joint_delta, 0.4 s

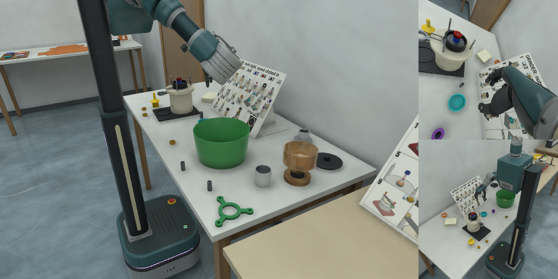R joints 33 43 -70 128 35 -61 18, 347 12 948, -1 -1 -100, 52 86 -2, 53, tips 15 13 125, 23 82 126, 6 81 125, -10 40 66, -21 39 59. Torso joints 844. Base. Camera -179 -1135 1333, 36 80 -48, 90 -43 -4

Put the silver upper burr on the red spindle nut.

R466644558479542606509505t500497500i500502500m500502500r500501501l500500500 B500500500
